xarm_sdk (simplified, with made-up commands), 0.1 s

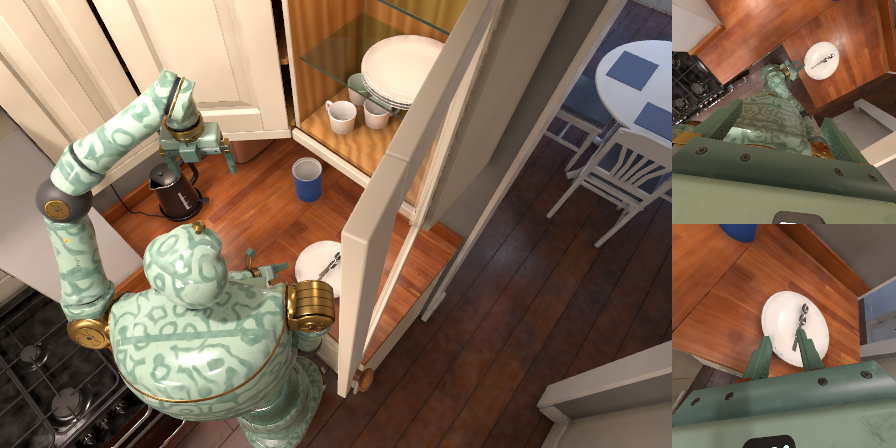R 324 -121 157, 52 -61 -59, -21 -77 60, 35. L 285 -27 778, 0 0 -100, 0 -100 0, 110. Camera -296 -275 1503, 50 -4 -86, -7 -100 0
right.set_servo_cartesian([324.4, -121.0, 157.1, 134.5, -32.0, 12.7])
right.set_gripper_position(272)
left.set_servo_cartesian([284.6, -27.0, 778.3, 179.9, 0.0, 0.1])
left.set_gripper_position(850)

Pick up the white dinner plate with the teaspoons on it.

right.set_servo_cartesian([314.3, -125.6, 140.4, 130.0, -24.5, 17.4])
left.set_servo_cartesian([284.6, -27.0, 778.2, 179.9, 0.0, 0.1])
